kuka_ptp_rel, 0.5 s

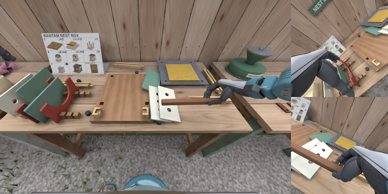R joints 72 86 -62 133 73 -56 60, 434 -278 164, -1 35 -94, 100 -2 -2, 18, tips 15 30 124, 25 63 125, 6 63 125. L joints 36 99 13 120 100 -89 32, 372 399 358, 0 0 -100, -100 0 0, 96, tips 15 12 123, 23 -106 124, 6 -106 125. Torso joints 289. Base. Head 0 48. Camera 154 0 493, 67 0 -74, 0 -100 0

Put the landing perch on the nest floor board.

R: PTP_REL {A1 7.12, A2 -23.41, A3 -5.01, A4 4.04, A5 -13.14, A6 -17.99, A7 22.62}
R: GRIP(3.3)
L: PTP_REL {A1 0.10, A2 -0.12, A3 -0.08, A4 0.03, A5 -0.08, A6 -0.08, A7 0.01}
